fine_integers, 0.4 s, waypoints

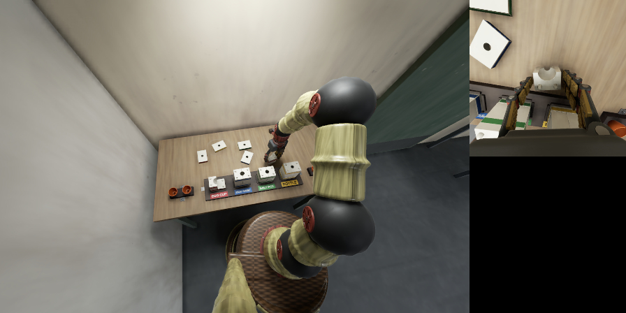R 527 -13 873, 0 0 -100, 44 -90 0, 71. Camera 45 195 1723, 49 2 -87, 5 -100 0
52739,-1346,87323,30599,7030,8,7064

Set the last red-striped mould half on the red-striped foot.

52662,-1350,87010,30595,7015,45,4960
